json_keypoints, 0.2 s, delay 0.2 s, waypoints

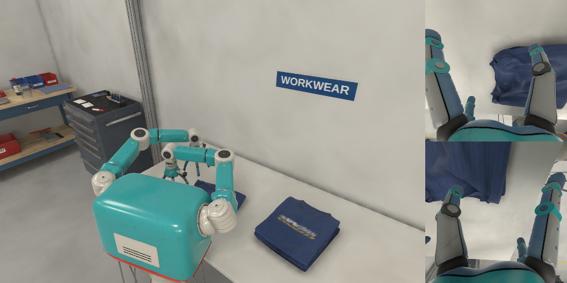R 342 114 139, 0 2 -100, -54 84 2, 126, tips 0 -73 123, 94 0 111, 0 72 123, -96 0 108. L 540 72 135, 0 0 -100, 54 -84 0, 126, tips 0 73 123, 96 0 108, 0 -72 123, -96 0 108. Base. Camera -607 -539 1014, 81 35 -48, 38 -93 -4
{"right": {"points": [342.1, 111.7, 258.7, 381.6, 52.9, 137.4, 302.4, 175.6, 140.0], "thumb": [0.0, -73.0, 122.8], "index": [93.5, 0.0, 111.0], "middle": [0.0, 72.2, 123.4], "ring": [-95.9, 0.0, 108.4]}, "left": {"points": [539.4, 71.5, 255.4, 579.7, 10.4, 135.4, 500.2, 133.0, 135.3], "thumb": [0.0, 73.0, 122.9], "index": [96.0, 0.0, 108.4], "middle": [0.0, -72.3, 123.3], "ring": [-96.3, 0.0, 108.3]}, "base": [0.0, 0.0, 0.000]}

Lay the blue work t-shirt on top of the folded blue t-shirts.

{"right": {"points": [342.5, 113.3, 258.5, 378.2, 58.4, 138.1, 306.6, 169.7, 138.8], "thumb": [0.0, -60.0, 123.8], "index": [96.4, 0.0, 108.1], "middle": [0.0, 61.2, 123.4], "ring": [-96.1, 0.0, 108.2]}, "left": {"points": [539.5, 71.4, 255.0, 575.8, 16.4, 135.0, 504.1, 127.0, 135.0], "thumb": [0.0, 60.0, 122.9], "index": [96.0, 0.0, 108.3], "middle": [0.0, -60.3, 123.3], "ring": [-96.3, 0.0, 108.2]}, "base": [-0.7, -0.1, 0.001]}
